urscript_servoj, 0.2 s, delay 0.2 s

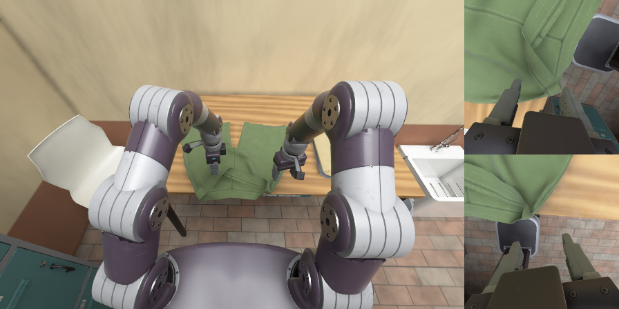R joints 0 21 22 107 0 30 -15, 414 -188 964, -1 0 -100, 26 -97 0, 62. L joints -16 34 18 92 0 36 -69, 467 75 946, 0 1 -100, -100 -9 0, 61. Torso joints 742. Base. Camera 18 0 1610, 60 1 -80, 1 -100 0
servoj([-0.0042, 0.3640, 0.3851, 1.8737, -0.0027, 0.5290, -0.2552]) # right
rq_move(87) # right
servoj([-0.2759, 0.5879, 0.3117, 1.6139, -0.0083, 0.6299, -1.1972]) # left
rq_move(89) # left
set_torso([0.742])
set_base([0.000, 0.000, 0.0000])

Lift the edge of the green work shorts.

servoj([-0.0043, 0.3416, 0.3902, 1.8975, -0.0028, 0.5176, -0.2549]) # right
servoj([-0.2801, 0.5649, 0.3184, 1.6390, -0.0106, 0.6166, -1.1912]) # left
set_base([0.055, 0.000, 0.0016])
